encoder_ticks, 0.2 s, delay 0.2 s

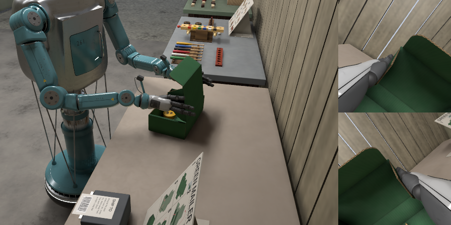R joints 33 16 -38 82 -6 -14 117, 638 -44 144, 45 87 -19, 89 -46 1, 29, tips 55 105 73, 27 144 96, 4 154 102. L joints 22 9 -21 90 -1 -19 97, 627 86 144, 58 -79 -18, -81 -59 0, 28, tips 55 -105 73, 26 -143 97, 4 -153 102. Torso joints 308. Base. Camera 1067 -1066 777, -36 77 -53, 90 44 3
2423,2235,1618,2981,1984,1885,3377,29,55,105,73,27,144,96,4,154,102,2294,2145,1810,3068,2037,1834,3156,28,55,-105,73,26,-143,97,4,-153,102,308,0,0,2048

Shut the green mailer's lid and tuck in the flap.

2359,2260,1617,3063,1932,1849,3373,31,56,103,77,26,146,95,4,153,103,2224,2147,1811,3136,1995,1813,3127,31,58,-102,76,27,-143,97,4,-153,102,308,0,0,2048
